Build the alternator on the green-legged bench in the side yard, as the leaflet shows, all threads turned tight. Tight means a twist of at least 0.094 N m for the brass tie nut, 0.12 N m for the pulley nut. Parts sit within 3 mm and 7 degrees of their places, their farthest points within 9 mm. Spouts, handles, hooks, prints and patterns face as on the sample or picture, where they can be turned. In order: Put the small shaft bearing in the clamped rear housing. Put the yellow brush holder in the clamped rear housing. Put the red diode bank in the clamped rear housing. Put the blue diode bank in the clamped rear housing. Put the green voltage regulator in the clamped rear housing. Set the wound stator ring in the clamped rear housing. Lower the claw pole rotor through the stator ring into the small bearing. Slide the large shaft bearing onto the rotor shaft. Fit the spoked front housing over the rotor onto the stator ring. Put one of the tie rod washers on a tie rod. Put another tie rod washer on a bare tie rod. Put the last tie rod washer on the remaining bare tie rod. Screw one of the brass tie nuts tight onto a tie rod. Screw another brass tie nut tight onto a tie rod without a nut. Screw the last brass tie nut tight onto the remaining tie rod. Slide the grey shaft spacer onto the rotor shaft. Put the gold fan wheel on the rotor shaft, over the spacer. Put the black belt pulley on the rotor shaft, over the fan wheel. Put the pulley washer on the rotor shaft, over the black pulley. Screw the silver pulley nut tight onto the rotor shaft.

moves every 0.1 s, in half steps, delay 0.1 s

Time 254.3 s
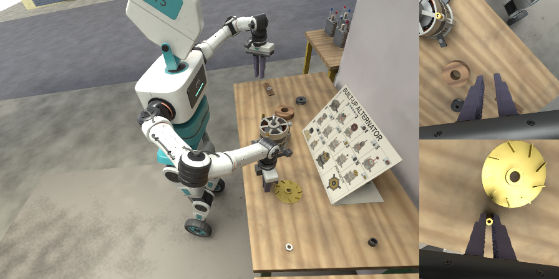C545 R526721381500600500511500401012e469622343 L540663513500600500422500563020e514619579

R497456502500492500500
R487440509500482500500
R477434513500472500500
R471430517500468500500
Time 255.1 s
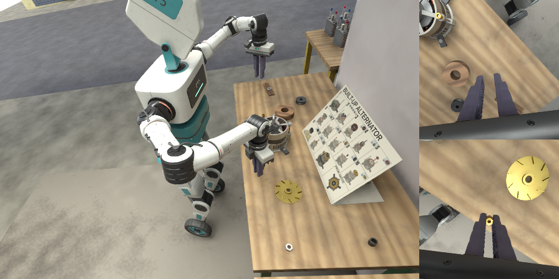C545 R518695387500600500547500412012e461612340 L540663513500600500422500563020e514619579

R472442516501466502500
R481452511501468502500
R490468507501472502500
R496484505500484500500
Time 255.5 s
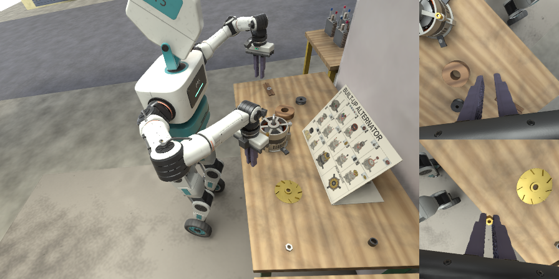C545 R513684389501600500565500424012e457607339 L540663513500600500422500563020e514619579

hold
hold
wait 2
B501500501
B509500508
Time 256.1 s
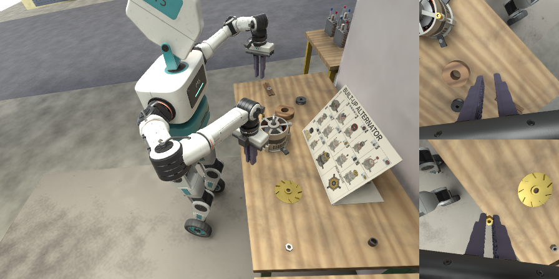C545 R512682390500600501570500429012e456606340 L540663513500600500422500563020e514619579

B523500522
B538501537
R507502500499500503500 L506504501 B549502548
R506502501 B554503553
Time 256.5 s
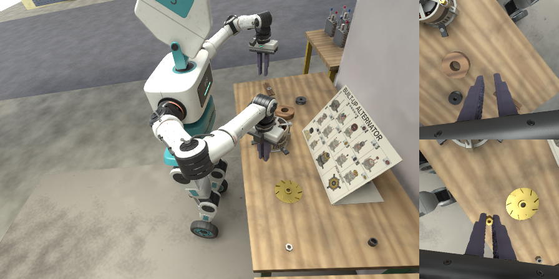C545 R530682394501600501576500435012e473606339 L547663518500600500417500556020e515619581

B553503553
B547502547
B536501536
B521501521
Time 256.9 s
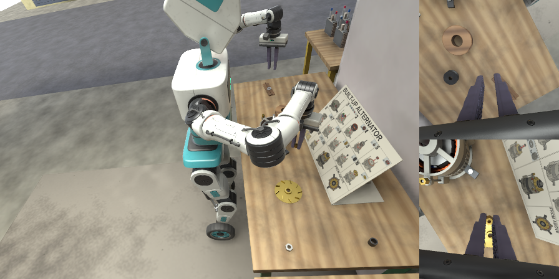C545 R562682405499600500585501447012e516606342 L561663530499600500410500543020e519619588

R494498499 B506501510
L496498498 B496500512
B491500526
L499500503 B488499542
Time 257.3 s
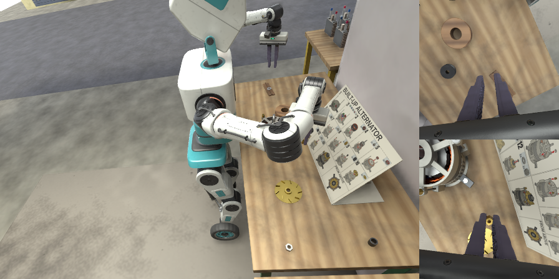C545 R567682409500600500587500451012e527606345 L559663535499600500408500538020e517619591

L499500506 B486499555
R499498503 B484499564
B484499568
B484499568
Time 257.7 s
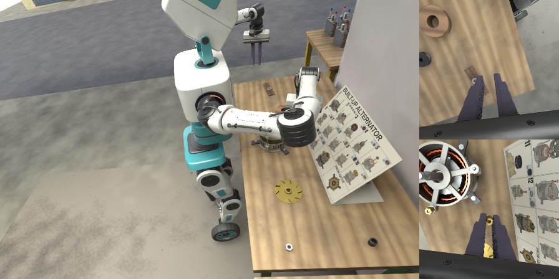C545 R568682427500600500595500468012e539606355 L538663550500600500402500522020e490619596

B484499564
B486499556
B489499544
B493500529
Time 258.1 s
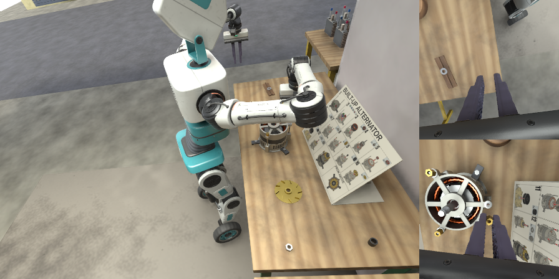C545 R566682446500600500599500486012e551606371 L514663561500600499400500503020e456619598

R503502498 B497500513
R501500497 L503500498
R501500497 L503500498
hold
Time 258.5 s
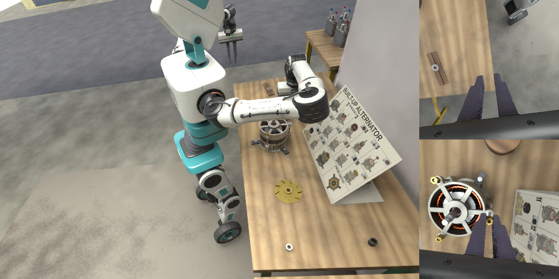C545 R565682449500600500599500489012e554606375 L509663562500600500400500500020e447619597

hold
R500504500500490500500
R500508500500478500500
R500510500500474500500
